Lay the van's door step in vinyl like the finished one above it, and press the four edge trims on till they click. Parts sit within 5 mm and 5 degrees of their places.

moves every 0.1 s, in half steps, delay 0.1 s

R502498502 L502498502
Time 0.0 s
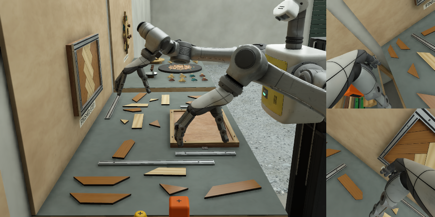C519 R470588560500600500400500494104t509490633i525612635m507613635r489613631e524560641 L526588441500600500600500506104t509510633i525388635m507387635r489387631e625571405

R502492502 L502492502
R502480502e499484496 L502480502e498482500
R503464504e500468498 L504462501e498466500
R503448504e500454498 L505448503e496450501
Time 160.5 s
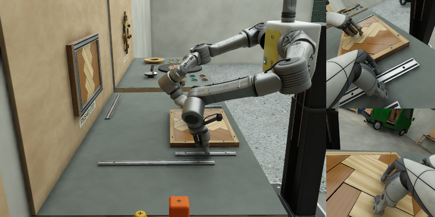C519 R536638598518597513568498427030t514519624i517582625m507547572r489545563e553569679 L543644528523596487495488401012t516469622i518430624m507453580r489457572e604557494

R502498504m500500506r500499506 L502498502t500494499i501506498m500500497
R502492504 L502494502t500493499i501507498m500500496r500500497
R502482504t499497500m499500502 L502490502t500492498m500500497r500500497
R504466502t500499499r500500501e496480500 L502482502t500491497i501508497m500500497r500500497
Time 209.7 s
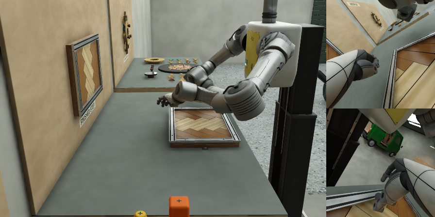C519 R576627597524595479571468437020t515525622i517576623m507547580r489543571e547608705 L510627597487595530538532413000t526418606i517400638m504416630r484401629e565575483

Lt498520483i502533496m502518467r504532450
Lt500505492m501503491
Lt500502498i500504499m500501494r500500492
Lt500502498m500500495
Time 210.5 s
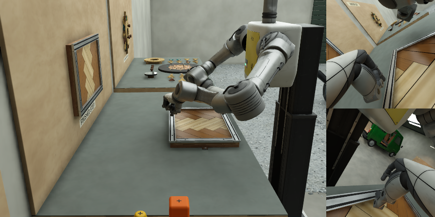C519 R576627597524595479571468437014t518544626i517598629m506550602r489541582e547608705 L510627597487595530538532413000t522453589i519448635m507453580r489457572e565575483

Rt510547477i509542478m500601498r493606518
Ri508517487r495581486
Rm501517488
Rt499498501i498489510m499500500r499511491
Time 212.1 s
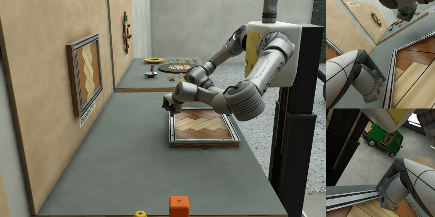C519 R576628597524595479571468438000t522548587i519551634m507547581r489543572e548609705 L510628597487595530538532413000t522453587i519448635m507453580r489457572e565576484

R502524502 L502522502500500502500
R502522502i500502501 L502520502
R502522502e514512500 L502520502
R502520502 L502520502
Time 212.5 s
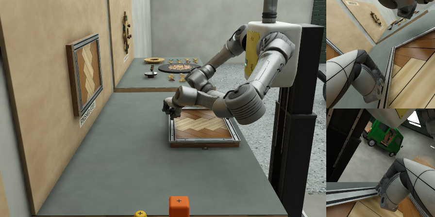C519 R576633597524595479571468438000t522547587i519550634m507547581r489543572e551611706 L510633597487595530538533413000t522453587i519448635m507453580r489457572e566580485

R502520502 L504520502
R502524504500500500500i499502500 L504524500
R500532504 L502530500
R500534502 L502536500
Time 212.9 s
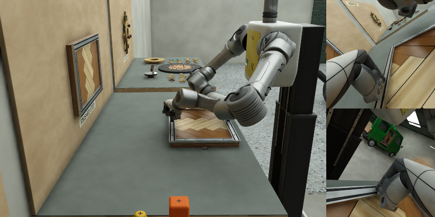C519 R576635597525594478571467438000t522547587i519550634m507547581r489543572e552612706 L510634597486594531538534414000t522453587i519448635m507453580r489457572e567580485

R500534502i500501501
Rt500501500
hold
Ri499503501
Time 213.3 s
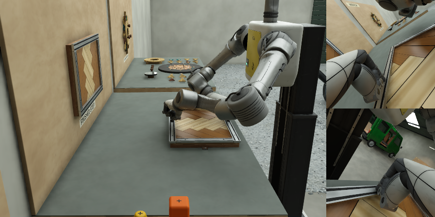C519 R576635597525594477571466438000t522548587i519551634m507547581r489543572e552612706 L510635598485594531537535414000t522453587i519449634m507453580r489457572e567581485

R502532500 L502532500
R502520500 L502520502
R504504500 L502504502
R504480500 L502480500496500498500
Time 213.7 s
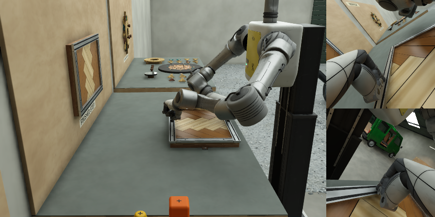C519 R576635597525594478571467438000t523548587i519552635m507547581r489543572e551612706 L509634598486594531538533414000t522453587i519449634m507453580r489457572e566580485

R502456504 L502456496i499498500
R491450524i500499500 L505448476i500499500
R481464545 L507460450i499500500
R466478563 L510476426i500503499
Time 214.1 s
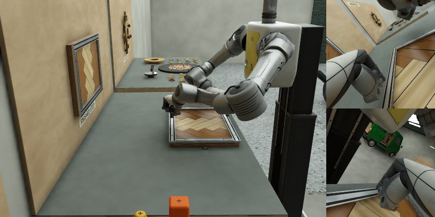C519 R574627601524595478571468438000t523548587i518552635m507547581r489543572e548607710 L510627592487595530538532413000t522453587i518447635m507453580r489457572e568571480

R456486577 L515488408i500502500
R447494591 L529496397i500501500
R443500598 L541498393i500499500
R450500589 L551498409
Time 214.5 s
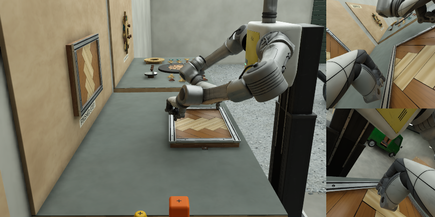C519 R563625618524595478571467438000t523548587i519552635m507547581r489543572e551599726 L515625571486594530538533413000t522453587i519449634m507453580r489457572e580550471

R458500575 L552498429
R460502569 L554502441i500501500
R454504577 L564506438i500502500
R447506591 L582508432i500501500
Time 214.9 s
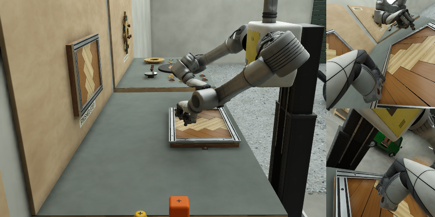C519 R553625634524594478571467438000t523548587i519552635m507547581r489543572e555593737 L526625557486594530538533414000t522453587i519449634m507453580r489457572e588532469

R450514587 L586514438i500499500
R460524573 L579522450e554488489
R475532545 L553532467e526508493
R487536520 L524540485i500498501
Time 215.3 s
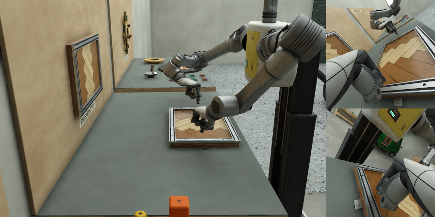C519 R544629648524594478571467438000t523548587i519552635m507547581r489543572e560590744 L542629546486595530538533414000t522453587i519451634m507453580r489457572e599526467

R496534504 L504536500i500498501
R500526502 L502528504
R504522502 L504522502i499499500
R506522502i500499500 L504522502
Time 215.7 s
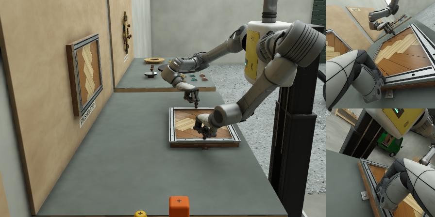C519 R543634649524594478571467438000t523548587i518552635m507547581r489543572e561592743 L542634546486594530538533414000t522453587i519449634m507453580r489457572e596529467

R504528502 L502526500i500499500
R504534502 L502532498i500501500
R504534502i500501500 L502534498
Ri500502501
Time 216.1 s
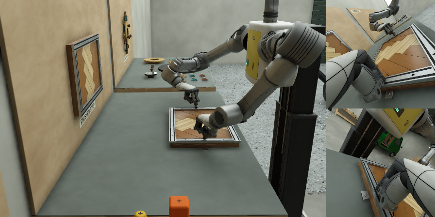C519 R543635649524594478571467438000t523548587i519551634m507547581r489543572e561592742 L542635546485594531537534414000t522453587i519450634m507453580r489457572e595530467

L502534498i500498501
Li499497501
hold
R506524500 L502522500
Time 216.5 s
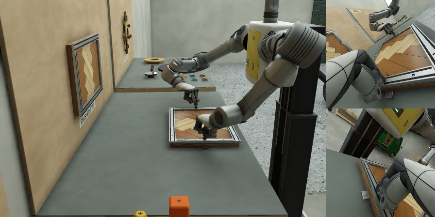C519 R543635649525594478571467438000t523548587i518552635m507547581r489543572e560592742 L542635546485594531538534414000t522453587i519451634m507453580r489457572e595530467

R504510500 L502508502i499496501
R504490500 L500486502i499496501
R504466500i500499500 L500460500
R504452512 L500446482
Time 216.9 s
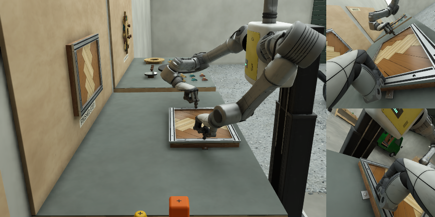C519 R543632649525594478571467438000t523548587i519553635m507547581r489543572e560591743 L541632546487595530538532413000t522453587i519450634m507453580r489457572e598528467

R501458530 L505452458i500498501
R499462542 L504454440e552476497
R495456548 L500448432
R493446552 L500436426
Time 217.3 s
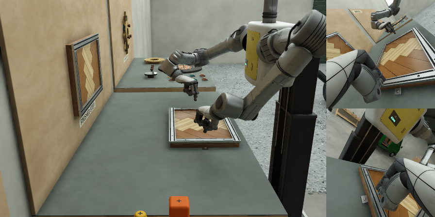C519 R542623656524595478571468438000t523548587i519552635m507547581r489543572e562584748 L541621535487595529538532413000t522453587i519448635m507453580r489457572e609521468

R493438552 L500422424
R495444550 L500426428
R495454546 L502442434
R495472538 L499464448
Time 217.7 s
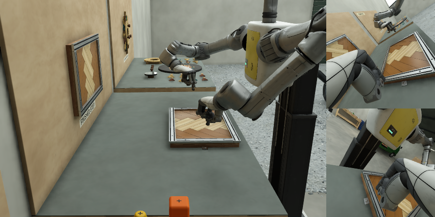C519 R540612666524595478571468438000t523548587i519552635m507547581r489543572e564575754 L542607520486595529538532413000t522453587i519448635m507453580r489457572e622515469

R495486528 L497482462
R498496518 L499492478
hold
hold
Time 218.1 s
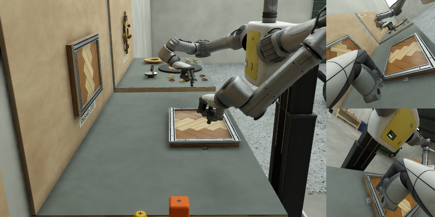C519 R539610670524595478571467438000t523548587i519552635m507547581r489543572e566573756 L541604514487595530538532413000t522453587i519448635m507453580r489457572e623515470

hold
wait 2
R502502500 L502500500
hold
L502500500
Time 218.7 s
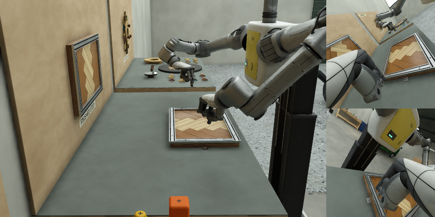C519 R539610670524595478571468438000t523548587i519552635m507547581r489543572e566574756 L541605514487595530538532413000t522453587i519448635m507453580r489457572e623515470

hold
L502500502
hold
Lt500499504i499495501m500500501
Lt497503524i499478504m499498516r500501508
Lt492524544i501457504m498484539r499494534
Lt488549541i504451500m499451550r498468554
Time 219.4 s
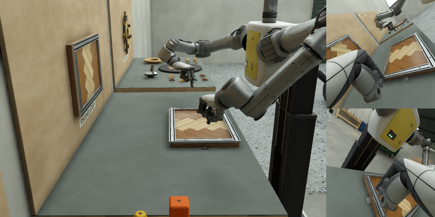C519 R539610670524595478571468438000t523548587i519552635m507547581r489543572e566574756 L541605514487595530538532413000t521453602i518435638m506453590r489458577e623515470

Lt489553522i506462496m501440536r499440548
Lt494534504i505480496m502457514r501442525
Lt498515498i503492498m501477502
Lm500491500r501484499
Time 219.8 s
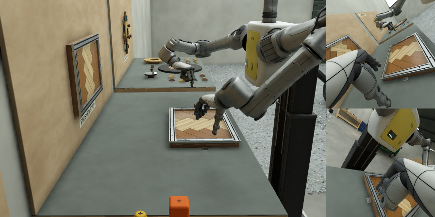C519 R539610670524595479571468438000t523548587i519552635m507547581r489543572e566574756 L541605514487595530538532413099t509507634i524389635m507394635r488399633e623515470

Lr500491499
Rt500500504i499505501m500500501
Rt497496524i499522505m499502516r500499508
Rt492476543i502543504m498517539r499506534
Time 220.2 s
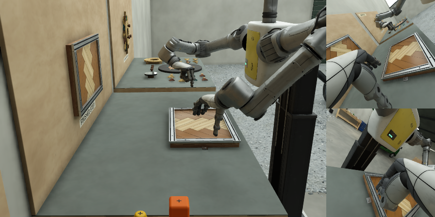C519 R539610670524595479571468438000t522548589i518555635m507547582r489543572e566574756 L541605514487595530538532413104t509510633i525388635m506387635r489387632e623515470

Rt488451541i503549500m499550550r498532554
Rt489447522i506538496m501560536r500561548
Rt494466504i505521496m502543514r501559525
Rt498485497m501522501r501534505
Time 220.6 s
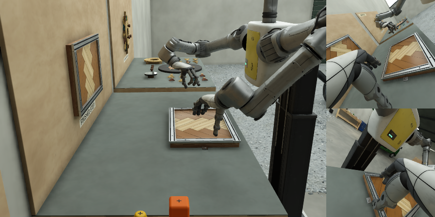C519 R539610670524595479571468438088t510498635i522607636m506599636r488586631e566574756 L541605514487595530538532413104t509510633i525388635m506387635r489387632e623515470

Rt499495499i502503499r500517499
Rm500505500
hold
hold
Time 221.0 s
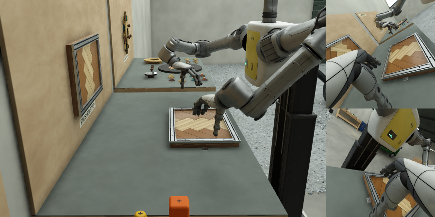C519 R539610670524595478571468438104t509490633i525612635m506612635r488612632e566574756 L541605514487595530538532413104t509510633i525388635m506387635r489387632e623515470

hold
hold
hold
hold
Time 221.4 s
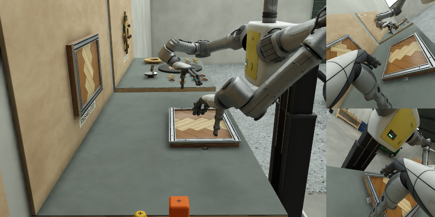C519 R539610670524595478571468438104t509490633i525612635m506613635r488613632e566574756 L541605514487595530538532413104t509510633i525388635m506387635r489387632e623515470

hold
hold
hold
hold
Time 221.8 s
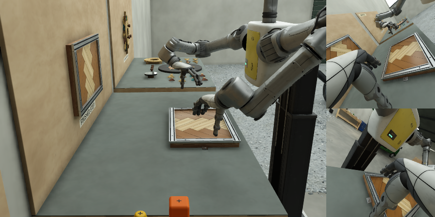C519 R539610670524595479571468438104t509490633i525612635m506613635r488613632e566574756 L541605514487595530538532413104t509510633i525388635m506387635r489387632e623515470

done
